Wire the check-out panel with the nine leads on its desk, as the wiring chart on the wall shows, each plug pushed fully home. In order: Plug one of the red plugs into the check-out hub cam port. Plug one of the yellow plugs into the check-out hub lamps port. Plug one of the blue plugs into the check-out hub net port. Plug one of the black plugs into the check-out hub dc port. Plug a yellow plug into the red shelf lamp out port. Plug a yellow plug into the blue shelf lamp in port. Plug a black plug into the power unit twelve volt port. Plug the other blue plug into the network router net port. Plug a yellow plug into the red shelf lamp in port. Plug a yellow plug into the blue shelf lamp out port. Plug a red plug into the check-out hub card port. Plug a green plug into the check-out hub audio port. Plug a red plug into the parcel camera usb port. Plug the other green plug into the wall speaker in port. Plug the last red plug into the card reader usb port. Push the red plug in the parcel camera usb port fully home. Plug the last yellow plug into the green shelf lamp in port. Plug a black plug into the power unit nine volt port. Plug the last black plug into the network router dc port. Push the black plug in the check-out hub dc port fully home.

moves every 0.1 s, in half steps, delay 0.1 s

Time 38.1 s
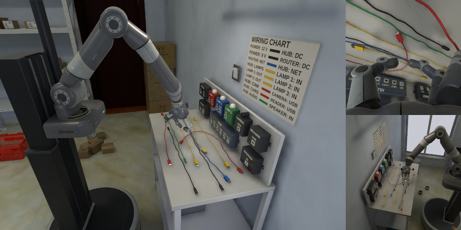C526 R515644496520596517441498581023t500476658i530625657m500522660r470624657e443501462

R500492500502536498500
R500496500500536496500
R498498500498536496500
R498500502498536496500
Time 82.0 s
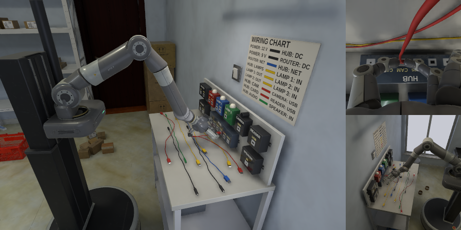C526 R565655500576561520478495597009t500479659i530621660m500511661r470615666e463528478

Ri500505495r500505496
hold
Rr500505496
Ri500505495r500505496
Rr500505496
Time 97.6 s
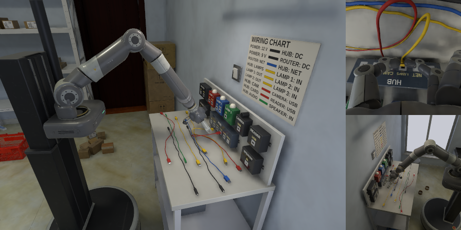C526 R556655510557582505484504599008t500481659i530624658m500512661r470626655e453523497

R516502500
R515502504
R510502503
R508502501
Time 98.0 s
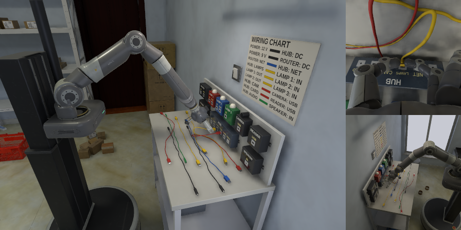C526 R559655511558581505485505599008t500481659i530624658m500512661r470626655e454525499

R506500499
hold
hold
R506500501
R510500503502500498500
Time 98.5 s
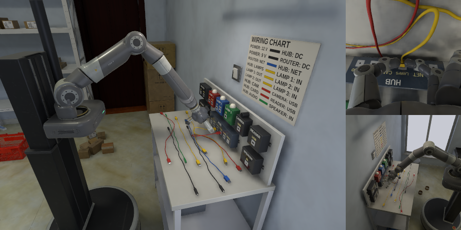C526 R560655511558581505485505599008t500481659i530624658m500512660r470626655e454526499

R510500501503498488500
R506500499506496479500
R502502500507496475500
R504502500509498473500e512506482
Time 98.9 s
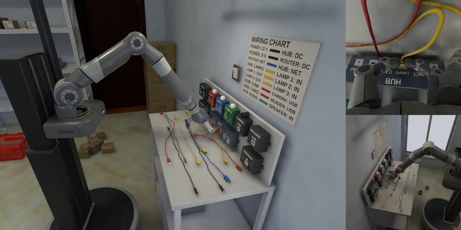C526 R561655511564576507484504599008t500481659i530624658m500512660r470626655e455526498

R504502500509498473500
R506502499507496475500
R510502501504496485500
R515500504
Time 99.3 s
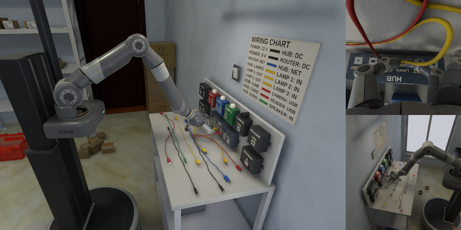C526 R562655511578562513483501599008t500481659i530624658m500512660r470626655e458528495

R519498504
R521500506i500504496
R523500507
R525498507
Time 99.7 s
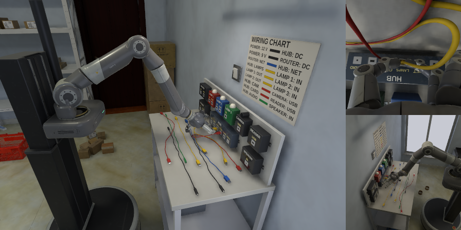C526 R563656511579560513483501598009t500481658i530624658m500513660r470626655e459529495

R521500506i500504496
R517498504
hold
hold
R508498503
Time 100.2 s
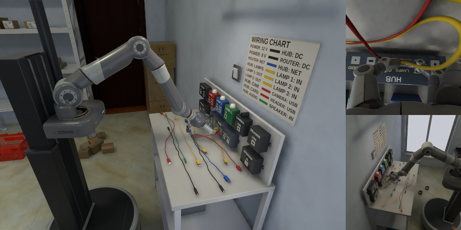C526 R564656512579560513483501598009t500481657i530625656m500513660r470626655e459530495

R502498500
R498500500
R496500498500500500500
R496500498
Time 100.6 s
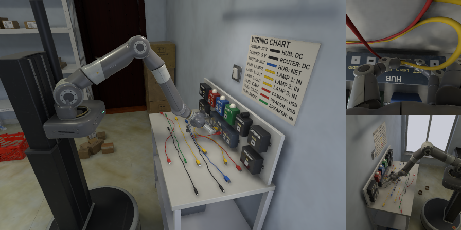C526 R564656512579560514482501598009t500481658i530625656m500513660r470626655e459529495

hold
hold
hold
R504500502
R510500503
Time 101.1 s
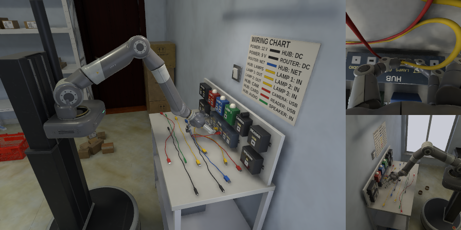C526 R563656512579560514482501598008t500481658i530625656m500513660r470626655e459529495

R517500504
R521498504
R523498505
R525498505
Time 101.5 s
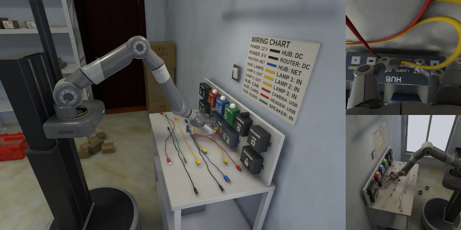C526 R564656512579560513483501598009t500481658i530626656m500513660r470626655e459530495

hold
hold
R512498503
R502498500r500501499
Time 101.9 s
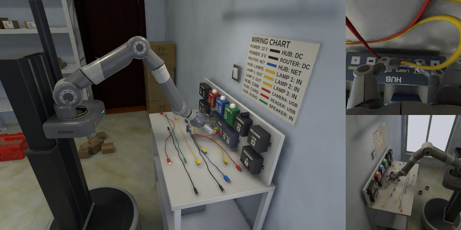C526 R564656512579560513483501599009t500481657i530626656m500513659r470627655e459530496

R498498498
R496500498
Rr500499501
hold
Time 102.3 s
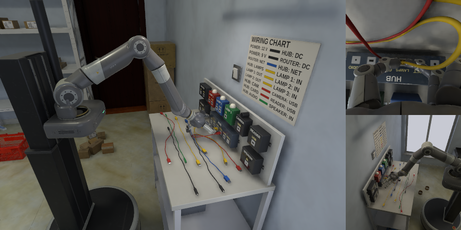C526 R564656512579560513482501598008t500481658i530626656m500513660r470627654e459529495

hold
Rt500504498i500501499m500493497
R500500500t500500499i500501500m500499500r500501499
Rt500498500m500502500
R498498500t500497500m500503500
R494490499t500495500m500504500
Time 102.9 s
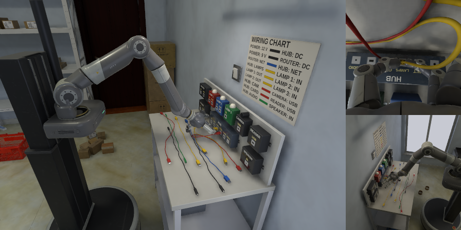C526 R563656512579560513482501598010t500481658i530626656m500514660r470627655e458529495

R490480497500500502500t500494500i500500501m500507500r500499501
R485474496501498508500t500497500
R485476496500496514500r500498502
R487474495500494520500
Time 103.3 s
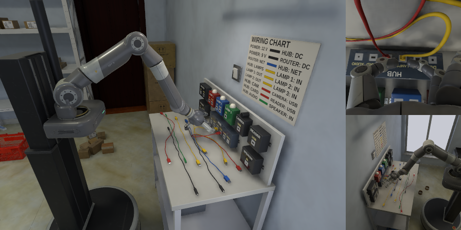C526 R561652511576563514481500598021t500476658i530626656m500520660r470626655e457525493

R485472496499492526500
R483470494500492530500
R485472494500492530500
R487476495499492526500
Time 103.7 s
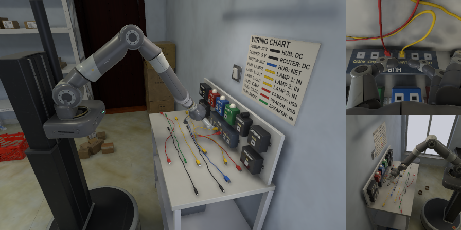C526 R557646510562576518477497597022t500476658i530624657m500521660r470625657e454517484

R492480497500494520500
R494488497502496514500
R498492498501498508500
R498496498501498506500
